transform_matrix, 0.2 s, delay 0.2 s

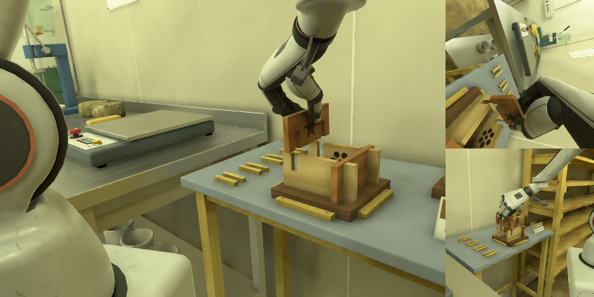R 558 -206 157, 56 -29 -78, 46 89 0, 8, tips 22 51 177, 34 81 178, 9 81 178, -14 61 80, -31 59 72. Base. Camera -116 -270 294, 90 34 -28, 33 -94 -9
matrix: -0.689 0.460 0.560 0.558 0.356 0.888 -0.291 -0.206 -0.631 -0.002 -0.776 0.157; gripper: 0.008; thumb: 0.022 0.051 0.177; index: 0.034 0.081 0.178; middle: 0.009 0.081 0.178; ring: -0.014 0.061 0.080; little: -0.031 0.059 0.072
base: 0.000 0.000 0.000

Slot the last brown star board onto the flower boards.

matrix: -0.699 0.460 0.548 0.553 0.364 0.888 -0.281 -0.207 -0.616 0.003 -0.788 0.141; gripper: 0.000; thumb: 0.022 0.058 0.175; index: 0.033 0.076 0.176; middle: 0.009 0.078 0.176; ring: -0.014 0.061 0.079; little: -0.030 0.059 0.072
